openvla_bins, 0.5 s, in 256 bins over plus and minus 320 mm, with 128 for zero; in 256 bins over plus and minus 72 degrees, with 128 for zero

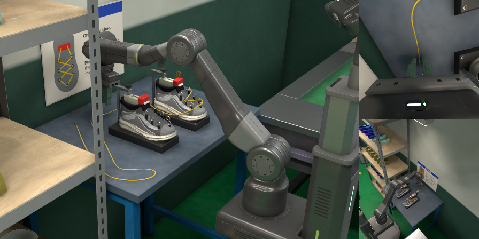R -275 -70 1974, -2 90 44, 71 32 -63, 16. Base. Camera 859, 3 -90 -44

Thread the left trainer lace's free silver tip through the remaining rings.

127 133 130 128 128 128 36 128 128 128
